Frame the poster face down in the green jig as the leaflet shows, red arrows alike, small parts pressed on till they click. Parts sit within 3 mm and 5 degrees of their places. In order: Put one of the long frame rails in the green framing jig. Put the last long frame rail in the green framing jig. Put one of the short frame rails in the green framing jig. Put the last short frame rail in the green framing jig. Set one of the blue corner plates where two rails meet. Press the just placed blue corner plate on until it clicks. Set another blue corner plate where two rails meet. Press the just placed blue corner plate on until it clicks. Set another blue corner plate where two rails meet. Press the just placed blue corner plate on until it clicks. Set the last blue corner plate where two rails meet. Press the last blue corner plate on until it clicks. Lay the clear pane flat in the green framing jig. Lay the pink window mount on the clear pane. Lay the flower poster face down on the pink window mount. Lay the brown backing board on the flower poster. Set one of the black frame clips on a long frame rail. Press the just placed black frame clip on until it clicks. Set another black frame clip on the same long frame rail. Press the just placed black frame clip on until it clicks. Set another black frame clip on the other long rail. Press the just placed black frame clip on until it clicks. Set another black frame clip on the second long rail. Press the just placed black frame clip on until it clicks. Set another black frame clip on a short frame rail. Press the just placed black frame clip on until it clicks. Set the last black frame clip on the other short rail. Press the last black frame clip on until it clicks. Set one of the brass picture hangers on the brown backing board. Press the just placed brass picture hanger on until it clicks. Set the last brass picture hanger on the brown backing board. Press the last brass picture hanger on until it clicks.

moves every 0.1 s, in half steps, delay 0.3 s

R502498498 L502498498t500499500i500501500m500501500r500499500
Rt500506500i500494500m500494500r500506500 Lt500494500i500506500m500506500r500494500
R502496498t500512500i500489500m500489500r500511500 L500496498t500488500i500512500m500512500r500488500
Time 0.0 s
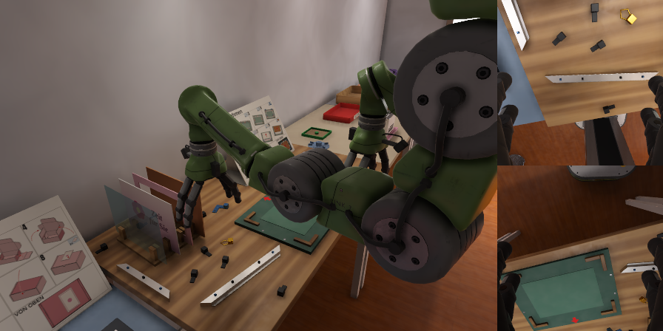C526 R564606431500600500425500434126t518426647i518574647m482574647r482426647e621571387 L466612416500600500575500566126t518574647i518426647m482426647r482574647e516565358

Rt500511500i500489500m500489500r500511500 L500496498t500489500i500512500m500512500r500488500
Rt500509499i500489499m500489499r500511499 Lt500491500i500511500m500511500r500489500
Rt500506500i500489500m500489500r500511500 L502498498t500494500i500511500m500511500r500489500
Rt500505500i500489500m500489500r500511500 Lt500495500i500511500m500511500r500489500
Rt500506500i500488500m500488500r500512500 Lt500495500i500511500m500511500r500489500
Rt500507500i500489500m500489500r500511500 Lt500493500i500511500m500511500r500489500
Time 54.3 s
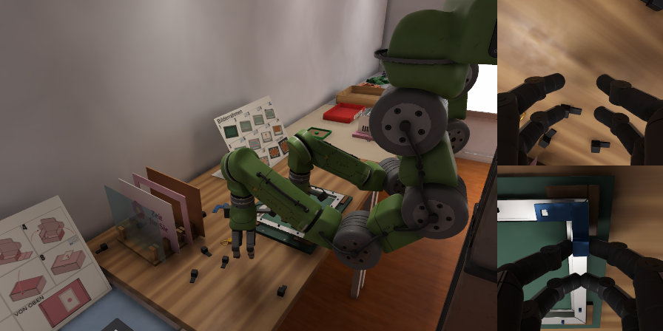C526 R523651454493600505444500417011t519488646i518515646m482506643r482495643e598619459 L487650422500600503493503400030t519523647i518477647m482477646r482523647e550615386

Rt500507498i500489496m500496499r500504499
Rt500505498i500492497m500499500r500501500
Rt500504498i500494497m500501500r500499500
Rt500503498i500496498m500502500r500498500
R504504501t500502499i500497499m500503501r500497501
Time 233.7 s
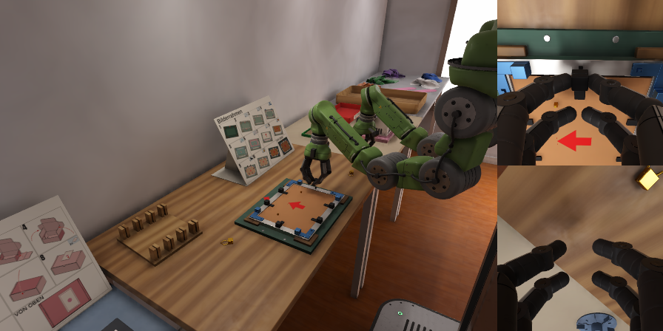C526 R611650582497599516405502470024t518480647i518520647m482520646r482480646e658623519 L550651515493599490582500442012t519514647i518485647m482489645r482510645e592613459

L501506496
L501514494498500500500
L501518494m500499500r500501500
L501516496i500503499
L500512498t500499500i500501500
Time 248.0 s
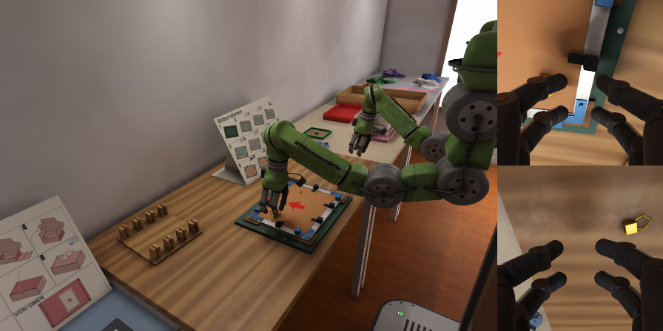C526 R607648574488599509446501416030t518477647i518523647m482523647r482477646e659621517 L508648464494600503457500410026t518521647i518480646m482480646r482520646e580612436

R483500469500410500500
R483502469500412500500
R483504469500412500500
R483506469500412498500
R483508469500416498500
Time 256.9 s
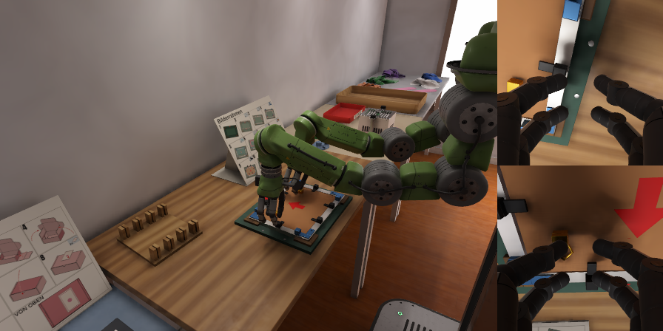C526 R531654511486598510443500418022t518482646i518520647m482520647r482480646e614611503 L507649457500600500462500407025t518520647i518480646m482480646r482520646e577608434

R506542501t501491505
Rt501490506
R506540499498500500500t501488507
Rt500487508
R508526499t500485508 Lt500506500i500494500m500493500r500506500
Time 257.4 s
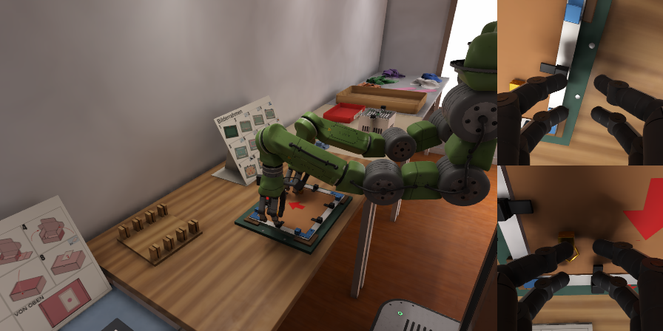C526 R531656512486598510443500418017t518487642i518520647m482520647r482480646e615612504 L507648457500600500462500407025t518520647i518480646m482480646r482520646e577608434

R506504501500500502500t500484508 Lt500508500i500492500m500492500r500508500
R505492505t501483507 L496498489500498500500
R511486508501502504500t501484505 L493494470500492500500t500503500
R527474519501506504500t500484502i500504500m500504500r500496500 L490492443500484500500
R549452533500510502500t500495497i500508500m500508500r500492500 L485492414500478500500
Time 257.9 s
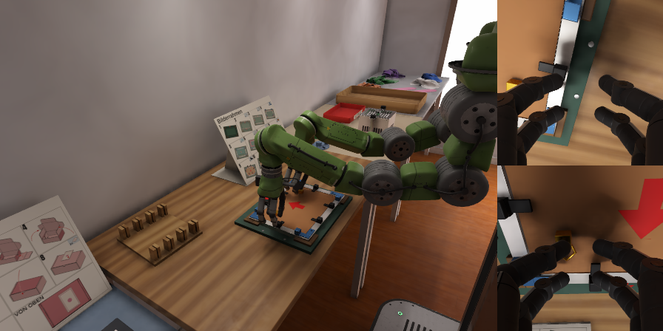C526 R531654512487599509443500418022t518482647i518520647m482520647r482480646e614611504 L506649456500600500462500407036t518526647i518474646m482475646r482525646e577608434

R570446551500516500500t499502496r500492500 L483496410500478500500
R586452564500522500500t500506497 L486502429500482502500
R595464574500524500500t500505498 L493504460498488502500
R594474576500524498500 L498500486
R582482565500520498500
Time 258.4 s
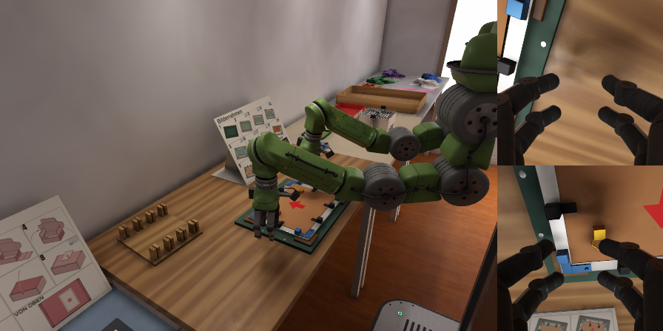C526 R543645521486598511435499424042t519468648i518527647m482527647r482474647e621612507 L502648438501600501478501402040t518528647i518472646m482473646r482528646e575607428

R559488545500516498500
R534494524500510498500
R515498509
hold
Re506472499
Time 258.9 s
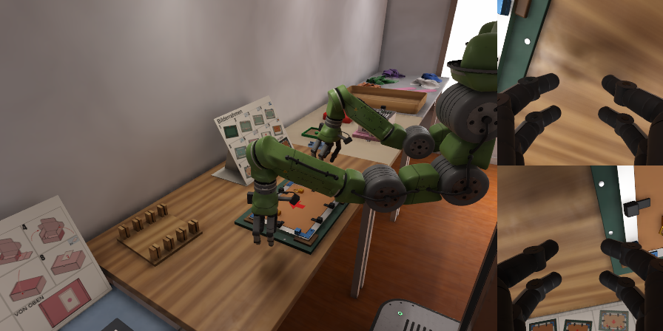C526 R563639537488598513423499437040t519472647i518528647m482528647r482472647e636613511 L501649434500600500482500402040t518528647i518472646m482472646r482528646e575608426

Re506474499
R504498503
hold
L504498501
hold
hold
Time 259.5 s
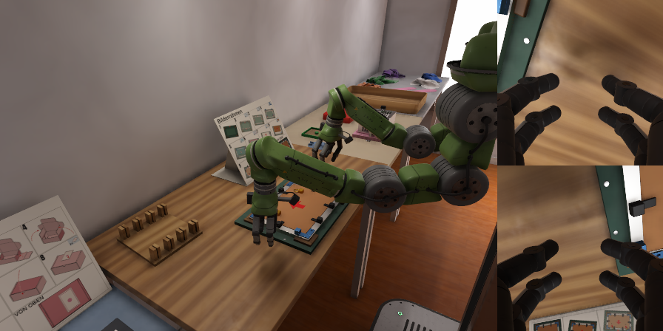C526 R563639537489598513422500437040t519472646i518528647m482528647r482472647e637613512 L501649434500600500482500402040t518528647i518472646m482472646r482528646e575608426

R513498508
R525496521
R542494536
R555492546
R562490554
R565488556
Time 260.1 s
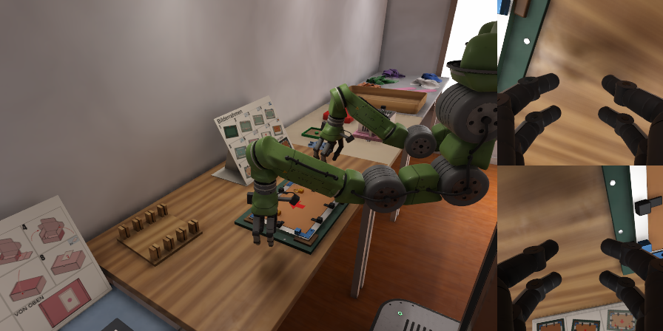C526 R566639540489598514422500437040t519472646i518528647m482528647r482472647e639613512 L501649434500600500482500402040t518528647i518472646m482472646r482528646e575608426

R563490556
R558492551 L502498500
R544494538
R530496526
R516498513 L502498500
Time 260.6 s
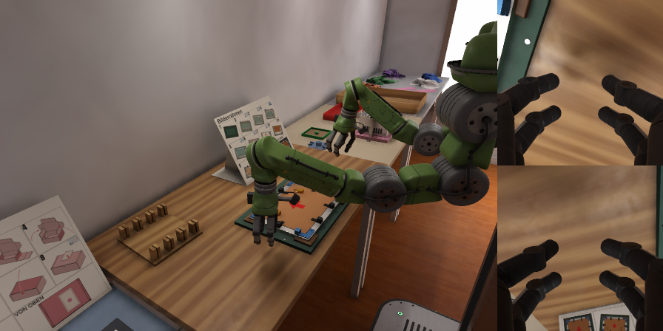C526 R582636554488598513422499437040t519472646i518528647m482528647r482472647e649612515 L501649434500600500482500402040t518528647i518472646m482472646r482528646e575608426

R506498503
hold
hold
hold
hold
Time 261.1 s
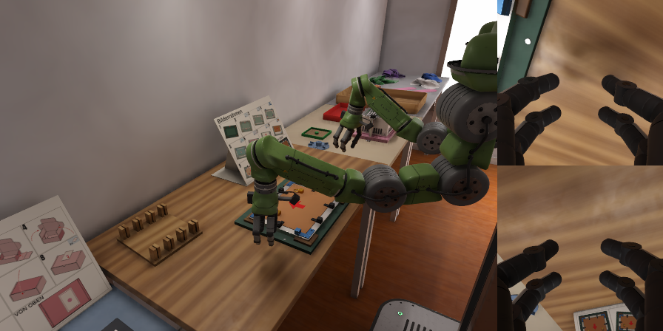C526 R588635560488598513422499437040t519472646i518528647m482528647r482472647e652612516 L501649434500600500482500402040t518528647i518472646m482472646r482528646e575608426

R502500498
hold
R502500498
Re509470494
hold
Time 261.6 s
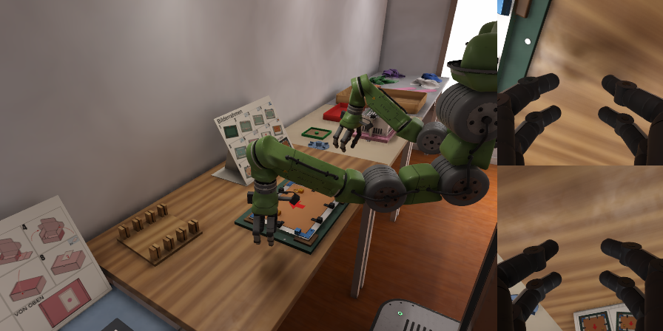C526 R588635560489598513422500437040t519472646i518528647m482528647r482472647e652612515 L501649434500600500482500402040t518528647i518472646m482472646r482528646e575608426

hold
hold
hold
hold
hold
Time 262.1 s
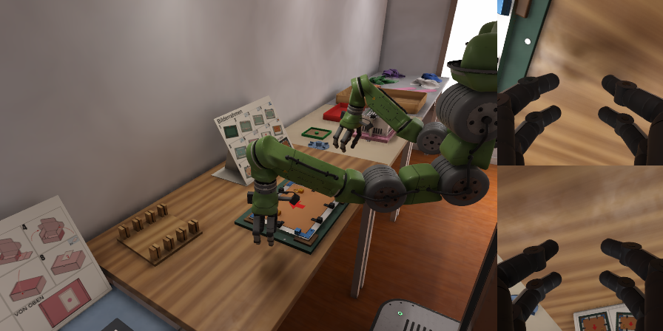C526 R588636560489598513422500437040t519472646i518528647m482528647r482472647e652612515 L501649434500600500482500402040t518528647i518472646m482472646r482528646e575608426

done
